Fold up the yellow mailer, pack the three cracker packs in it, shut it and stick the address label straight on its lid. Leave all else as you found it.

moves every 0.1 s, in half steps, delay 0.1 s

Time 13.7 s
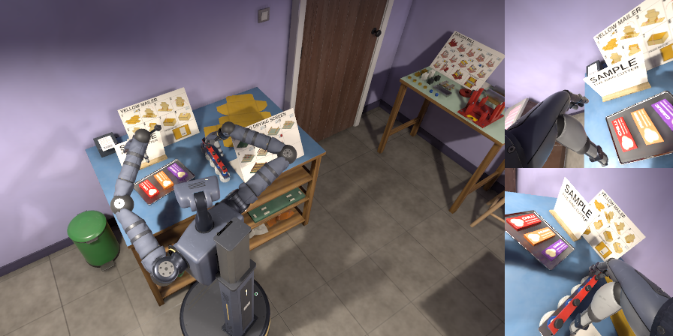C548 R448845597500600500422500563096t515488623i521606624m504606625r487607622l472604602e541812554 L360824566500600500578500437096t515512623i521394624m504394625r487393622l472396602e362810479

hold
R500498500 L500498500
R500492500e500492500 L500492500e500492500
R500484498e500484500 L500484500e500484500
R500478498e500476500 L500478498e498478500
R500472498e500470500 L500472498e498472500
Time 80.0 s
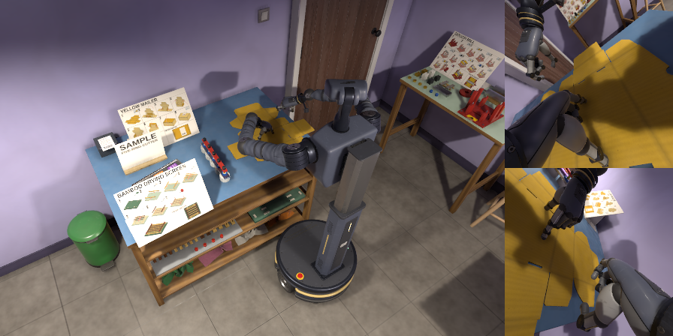C548 R551879721478592533402480491032t516515608i516579609m506544574r490540566l479539560e652819674 L520894676499600501422500438074t516514623i517392623m506457574r490460566l478461559e491829587

R498508502 L503530487
R498524502 L504522489t515485503
R498536502500502500500 L502514489t514485503i500509503
R498540502 L500506492i501509503
R500534502500502500500 L499502494t509489502
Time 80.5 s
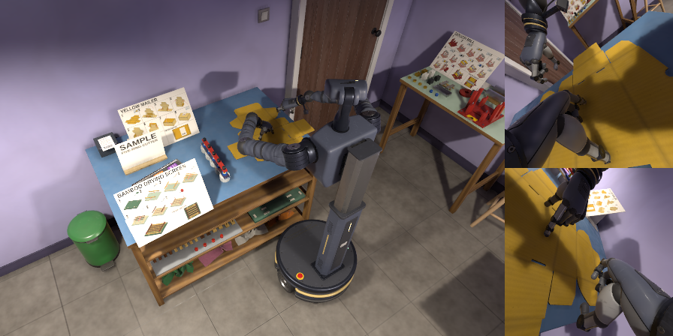C548 R551883721478592533402480492032t516515608i516579609m506544574r490540566l479539560e652821674 L521894676499600500422499437069t522510624i515395624m506457574r490460566l478461559e491829586

R500518500 L493504504500502498500t505493502
L489510508t501496501i500503501
L493518506500502500500t500499500i500501500
L496526503t494501500i499499500
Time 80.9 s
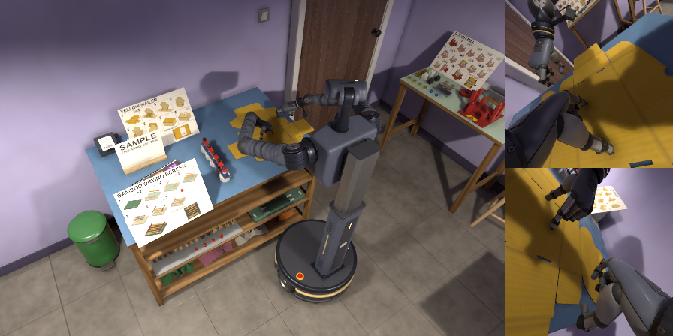C548 R551887721478592533402480493032t516515608i516579609m506544574r490540566l479539560e651824673 L520893676500600500421500438061t532504625i516400626m506457574r490460566l478461559e492829587

L496534499t492502500i499498499
L493538497t489502500i499495498
R497506505498500500500 Lt487503500i499494498
L491540498t485503500i499493498
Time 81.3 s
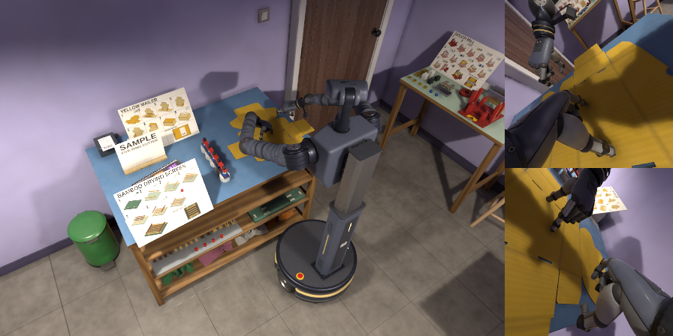C548 R551887720478592533402479493032t516515608i516579609m506544574r490540566l479539560e651823673 L520893677500600500421501439063t532507624i516401626m506457574r490460566l478461559e493829588

R495506507 Lt484504499i499492498
Lt484502499i499493498
Lt483501499
Lt481500499i500495498
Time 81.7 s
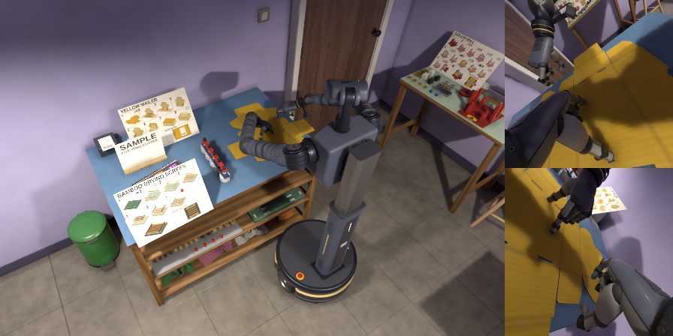C548 R552887720478592533402479493032t516515608i516579609m506544574r490540566l479539560e651824673 L521894677500600500421500438071t527512623i515396624m506457574r490460566l478461559e493830588

R493506507 L492534500t480497499
R494508509 Lt480496498
Li500498499
Lt487494499i500499500
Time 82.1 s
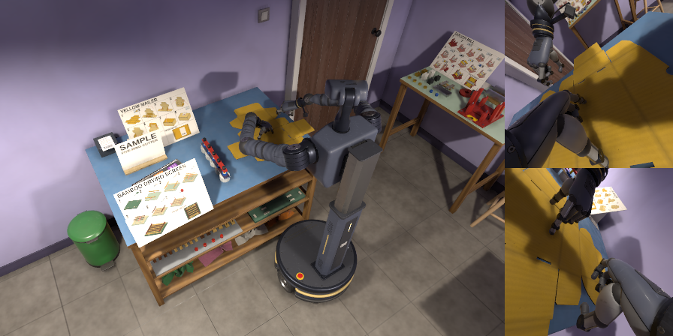C548 R551887720478592533402479493032t516515608i516579609m506544574r490540566l479539560e650824673 L520894676500600501421501438076t510515621i515392623m506457574r490460566l478461559e493830588

Lt492493500i500501500
Lt494492501
Lt495492502i500502500
Lt497491503i499503501
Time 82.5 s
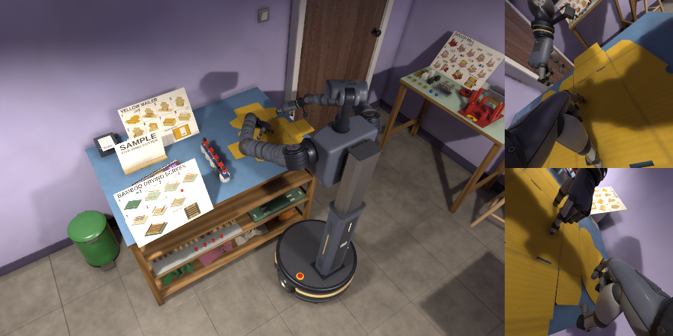C548 R551887720478592533402479493032t516515608i516579609m506544574r490540566l479539560e650824673 L520895676501600501421502438076t505515620i515391622m506457574r490460566l478461559e493830587

Lt498490503i499505502
Lt499489503i499507502
Lt501489504i499509503
Lt502488504i499511503
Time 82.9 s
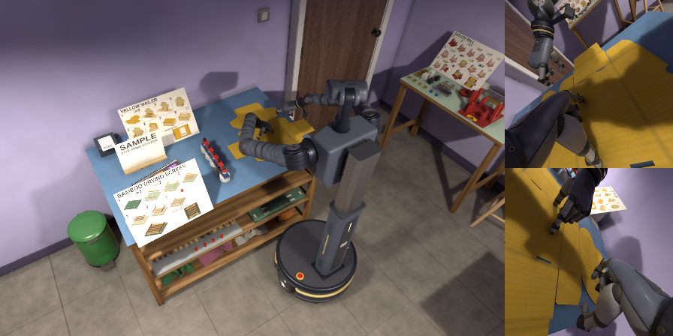C548 R551887721478592533402479493032t516515608i516579609m506544574r490540566l479539560e650824673 L520895676501600502421501438076t505515620i516392622m506457574r490460566l478461559e493830588

Lt503487504i499513504
Lt506487504i499514504
Lt506486505i499516504
Lt507486505
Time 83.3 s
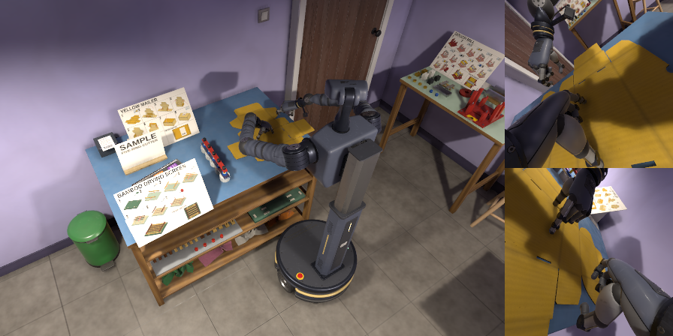C548 R551887721478592533402479493032t516515608i516579609m506544574r490540566l479539560e650824673 L520894677501600502421502439076t507516620i516393623m506457574r490460566l479461559e493830588

Lt508487505
Lt510487504
R499506504 Lt511487504
R499524504 Lt511487504
